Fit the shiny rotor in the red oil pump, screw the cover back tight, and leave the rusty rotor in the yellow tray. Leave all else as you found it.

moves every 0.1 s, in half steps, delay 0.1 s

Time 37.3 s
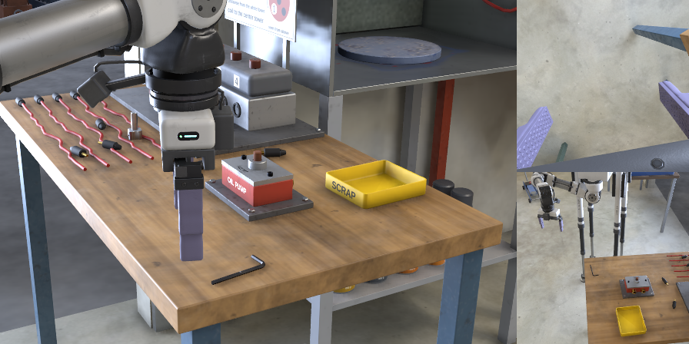C520 R485580427499600500486500599110e419538368

hold
B503503505
B512509516
B524519533
B535528548
B543536560
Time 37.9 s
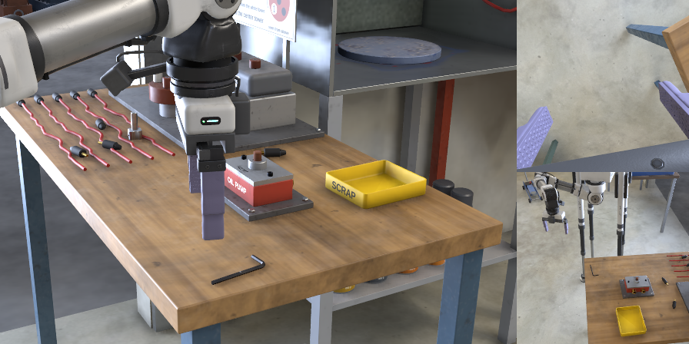C520 R493580448499600501478499598110e431538384

B547540566
B547541567
B544538563
B538532555
B530524542
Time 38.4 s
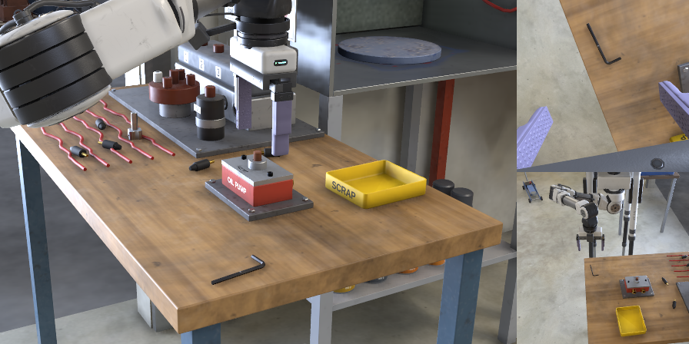C520 R505580510499600500457500590110e459538433

B519515526
hold
hold
hold
hold
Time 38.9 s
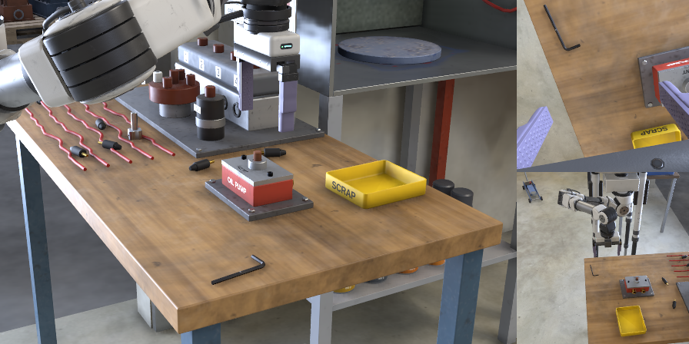C520 R505580521499600500453500588110e463538443

hold
hold
hold
R500502504500520500460
R502506512500544500460
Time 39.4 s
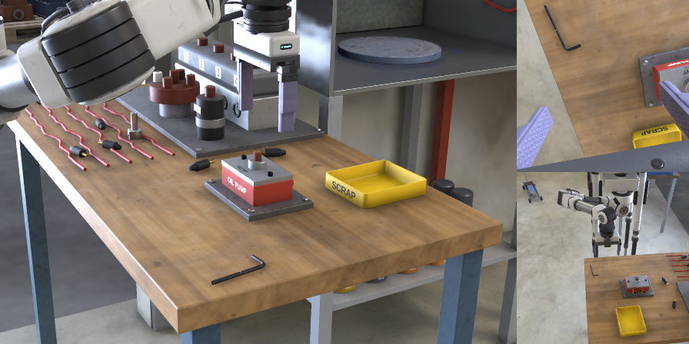C520 R505580522499600500457500590110e463537444

R502506516500572500460
R501506518500590500500
R503508519503600499500e504490511
R502510520503602499460e511502511
R502512525502604501460e519512512
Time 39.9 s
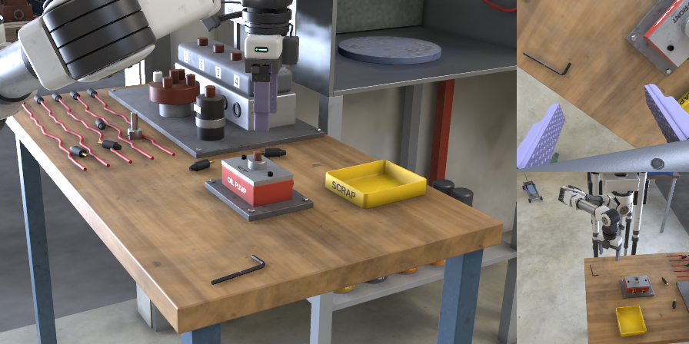C520 R506582527500600501532499595070e464533447

R502510527500604500460e518504519
R503512528500604500460e521510518
R503512529500604500465e515498520
R503512529502604501500e518506519
R501512529501604498500e515500520
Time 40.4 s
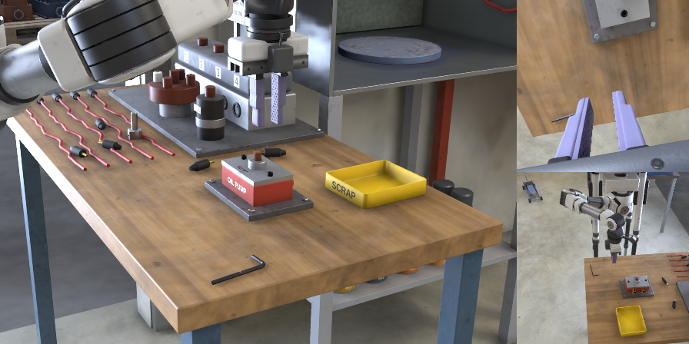C520 R506585534500600500595500532015e468534452

R503514528501604498500e523516518
R503514529500604500500e519506521
R503514529502604501500e515498522
R503512529502604501500e517504522
R503514528502602501500e515502522
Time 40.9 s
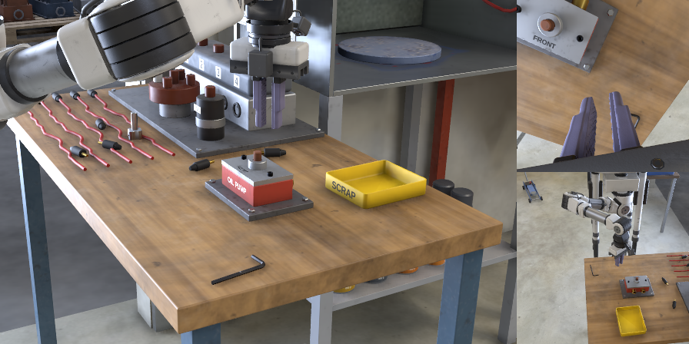C520 R507589542500600500578500437015e473535457

R503516528500602500500e519514521
R502516527500604500500e515508520
R502518527500604500500e510494522
R502518525500604500500e514506519
R502516525501604498500e514508519
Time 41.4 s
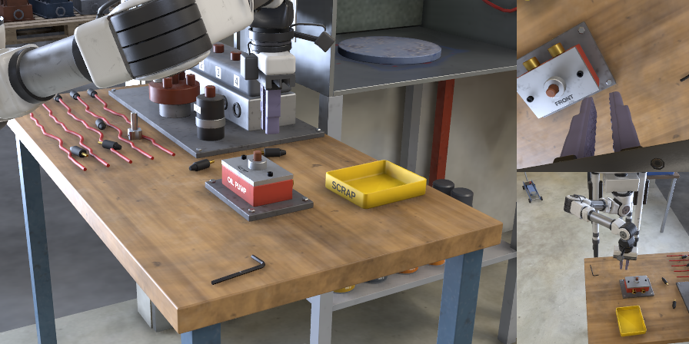C520 R508593548500600500507500400015e477536463

R503516523502604501500e510500517
R502514520502604501500e511508515
R501512518502604501500e512512514
R502514516500604500500e506498516
R503512514500604500500
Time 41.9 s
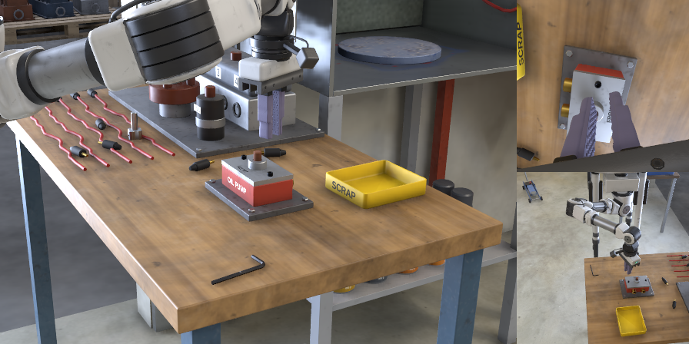C520 R508597554500600500419500441015e480538467

R501510513500600500500
R500506511502582501500
R501506509502560501500
R500504504500534500500
hold
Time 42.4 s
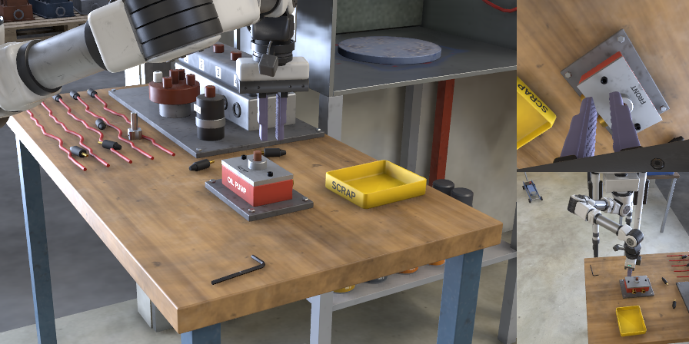C520 R508599556500600500400500492015e479533470

hold
hold
hold
R500526500500502500500
R498552499500504500500
R499566497500508500500
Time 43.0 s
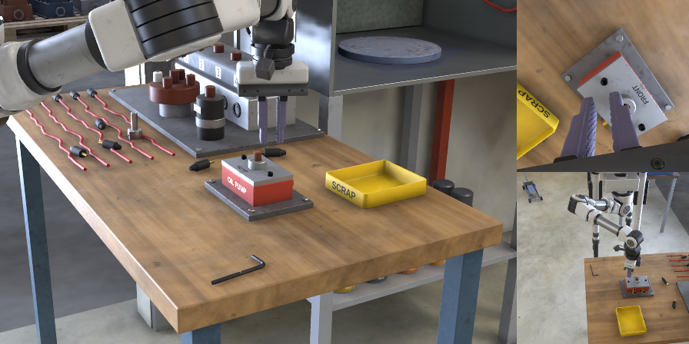C520 R508604556500600500400500494015e480534470

R499560497500508500500e511530496
R499544497500508500500
R500530500
R500514500501504498500
hold
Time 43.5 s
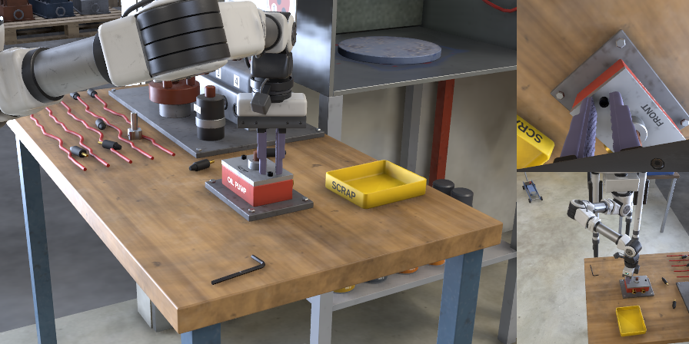C520 R508614555500600500400500500015e481539470

R500500500500500500500
hold
R500500500
hold
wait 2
R501500498
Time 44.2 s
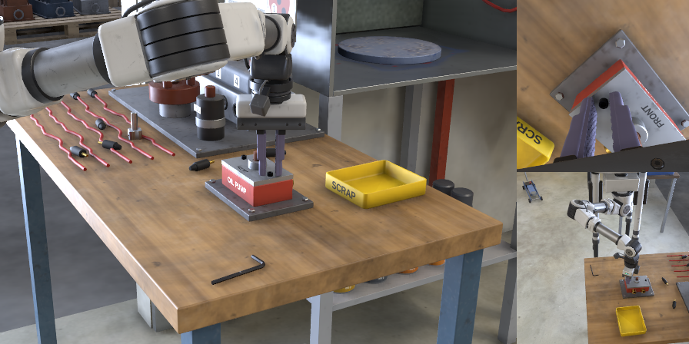C520 R508614555500600500400500499015e481539470

hold
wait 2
R498500499500498500485
R498500499500494500500
R500498500500488500500
R500500500500476500500
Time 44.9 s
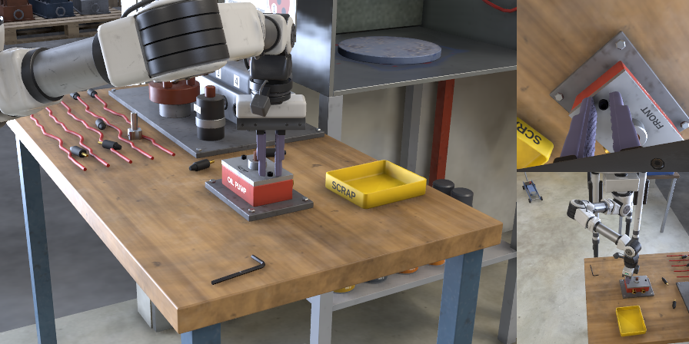C520 R508614555500600500400500497009e481539470

R500500500500452500500
R500498500500424500500
R500498500500400500500
R500498500500384500500
R498498499500374500500
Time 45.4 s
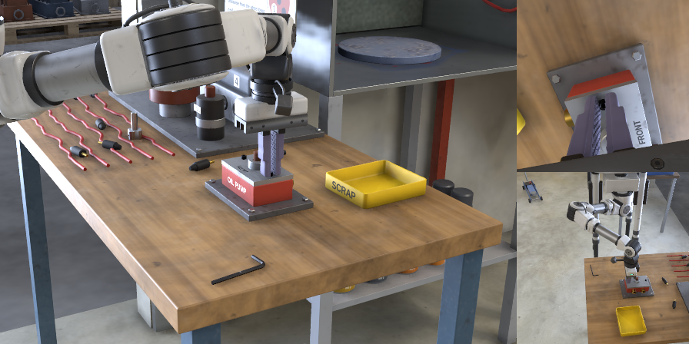C520 R508614555500600500427500432008e482544469

R498498499498372499500
R499498497498372499500
R497498497498374499500
R497498497500374500500e503528493
R498498495498374499500
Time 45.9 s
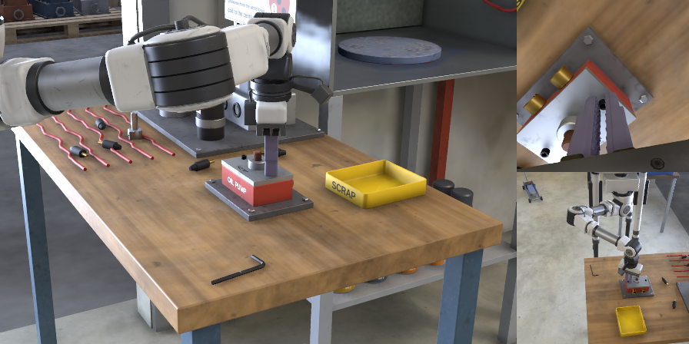C520 R508614556501600500519500402008e483550468

R498498495497372501500
R499498493497372501500
R499498493498374499500
R499498493496374498500
R501498492496374498500
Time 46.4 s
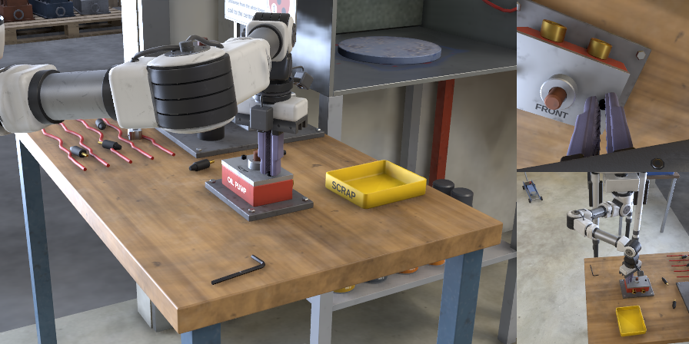C520 R508614556500600502597500474008e484555467

R501498492496374498500
R501498492496374498500
R503498493496372498500
R503498493496374498500
R503498493497374497500e501514498
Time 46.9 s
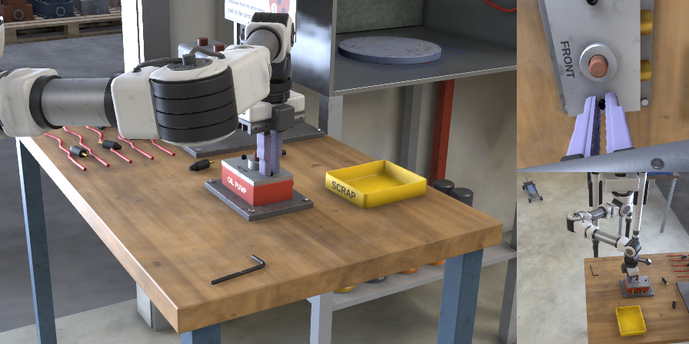C520 R507614556499600501565500576008e485558467

R505498493497374497500e502516501
R505498493497374497500
R505498493498374499500
R507498494499374497500
R506498496499374497500
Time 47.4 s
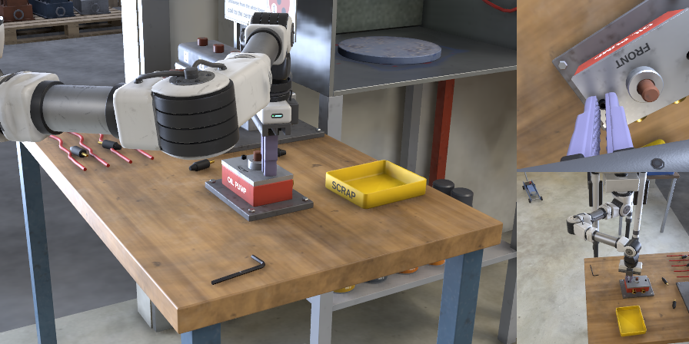C520 R507614555499600501460499592008e485562467

R506498496497382497500
R506498496497422497500
R503498497499468497500
hold
hold
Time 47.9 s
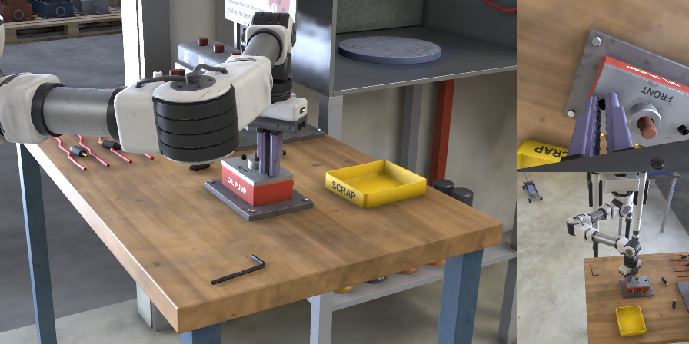C520 R507614555500600500411499545008e485563467

R500500500500500500500
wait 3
R501498498500504500510
R503498497498508499507
R503498497498514499500
R503498497500524500500
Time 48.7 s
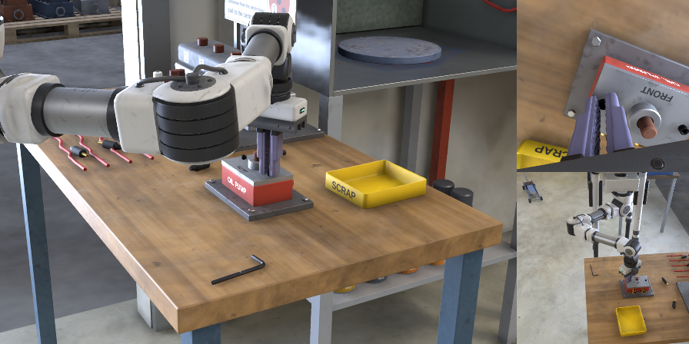C520 R507614555500600500412500548008e485562468

R503498497501550498500
R500500500500576500500
R500500500500600500500
R500500500502616501500
R501500498502624501500
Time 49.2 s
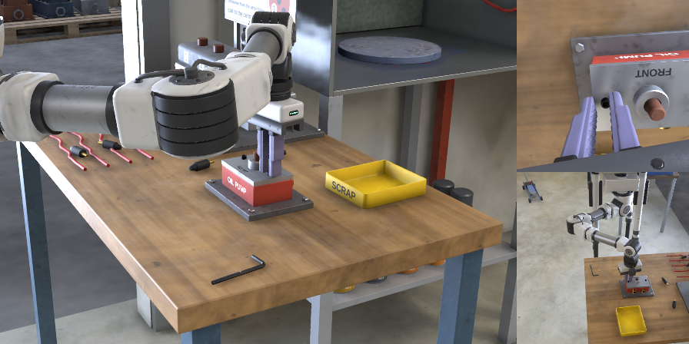C520 R508613555500600500456500590015e485560467

R501502498502626501500
R500502500500624500500e500496500
R500500500500624500500
R500500500502626501500
R500500500502626501500
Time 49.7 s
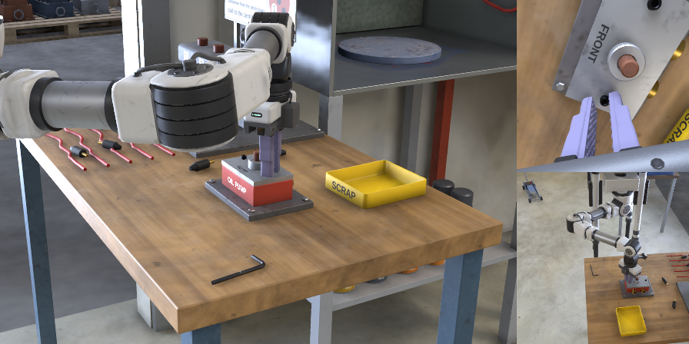C520 R508614555500600500560500580015e484558467

R500500500501624503500
R500500500502624501500
R500500500500626500500
R498500499500626500500
R499500502502626501500
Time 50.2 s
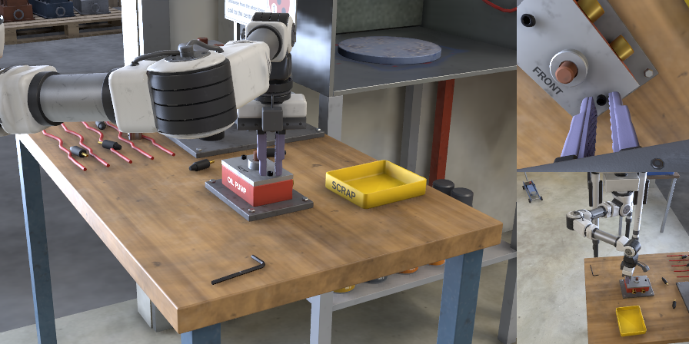C520 R508614555500600500598500482015e484553467

R500500500502624501500
R500500500502624501500
R500500500502626501500
R500500500500626500500
R500500500499626502500
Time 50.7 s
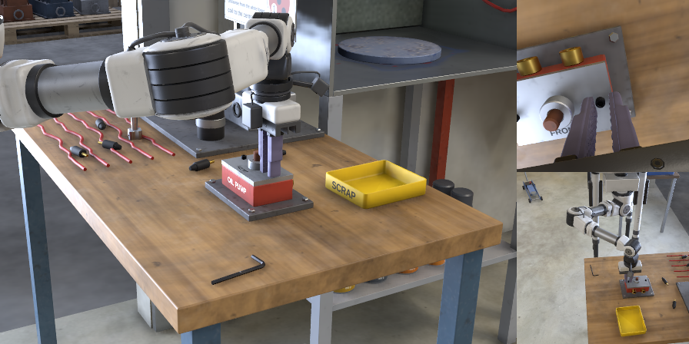C520 R508614555500600500518500402015e483548467

R500500500502624501500e497484503
R500500500502624501500
R500500500500626500500
R500500500499626502500
R500500500502624501500
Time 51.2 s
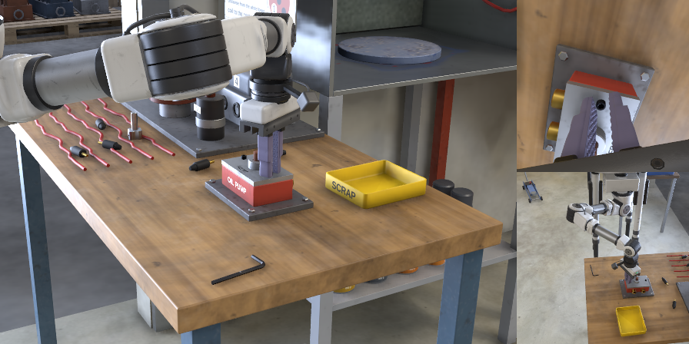C520 R508614555500600500420500440015e482542469

R500502500502616501500
R500500500500576500500
R499500502500532500500
R500500500
hold
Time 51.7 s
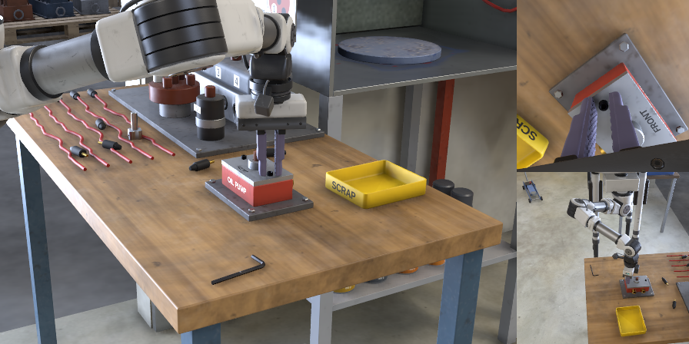C520 R508614555500600500400500492015e481538470

hold
hold
R499500502
hold
R501502503
hold
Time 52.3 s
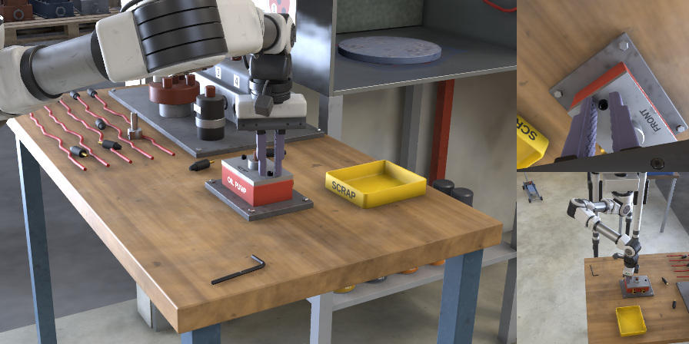C520 R508614555500600500400500492015e481538470

R500500500
hold
R500500500500500500485
R500500500500498500500
R500500500500492500500
R500500500500482500500
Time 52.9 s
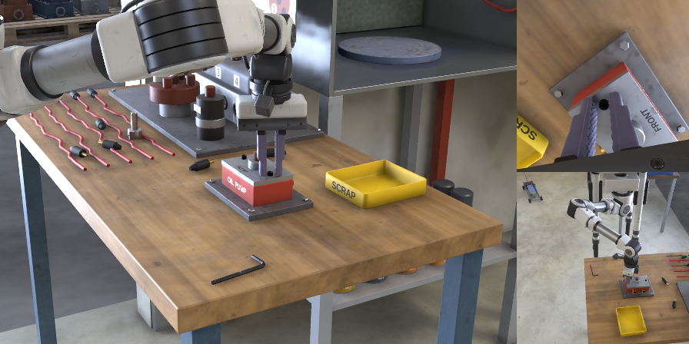C520 R508614555500600500401500488009e481538470

R500500500500464500500e503514497
R500500500498438499500
R500500500498412499500
R500500500498390499500
R500500500500378500500
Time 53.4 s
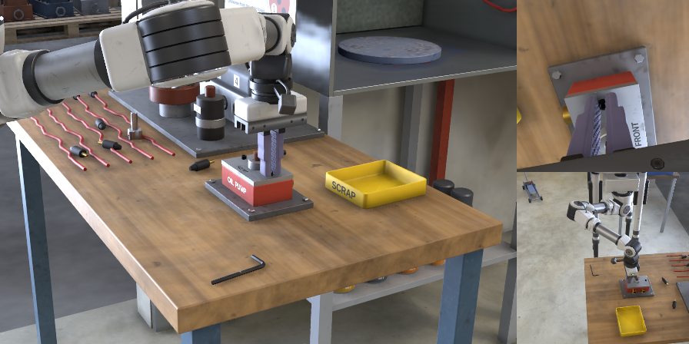C520 R508614555500600500425500434008e482542469

R498500499500374500500
R498500499500374500500
R499500497498376499500e505530493
R499500497498376499500
R497500497498374499500
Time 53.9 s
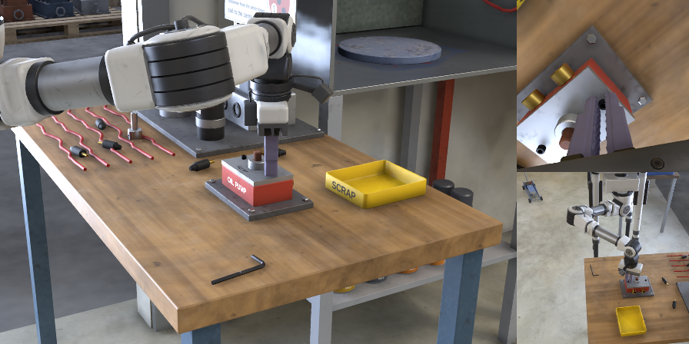C520 R508614556501600500525500403008e483549468

R497500497498374499500
R498500495497374501500
R498500495497374501500
R501500494498374499500
R501500494498374499500
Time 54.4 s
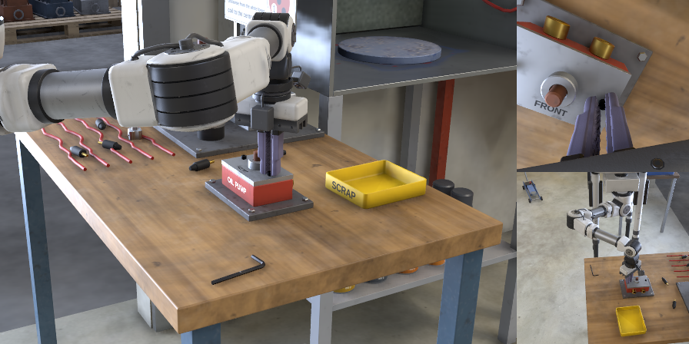C520 R508614556500600501598500480008e484554467

R501500494496376498500
R501500494496376498500
R502500494496374498500
R502500494496374498500
R502500494497376497500
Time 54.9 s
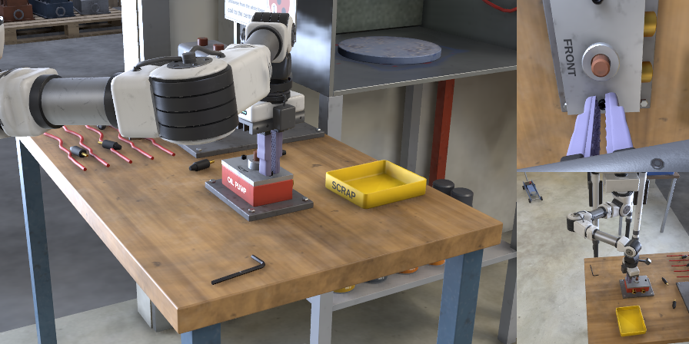C520 R507614556500600501562500579008e485557468

R504500495499376497500e501516498
R504498495498374499500
R504498495498374499500
R504498495499374497500
R504498495499376497500
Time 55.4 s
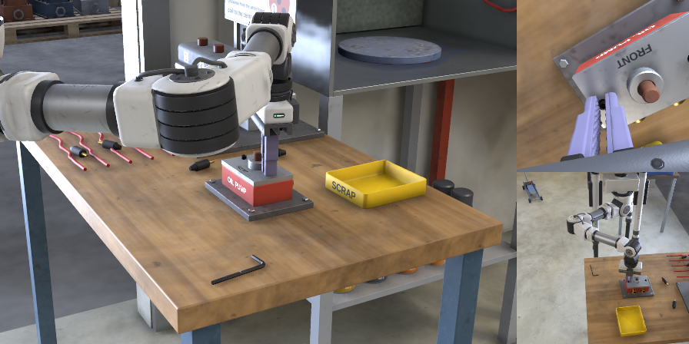C520 R507614555499600501447499585008e485561467

R503498497499376497500
R503498497499402497500
R503498497499448497500
hold
R503498497498498499500
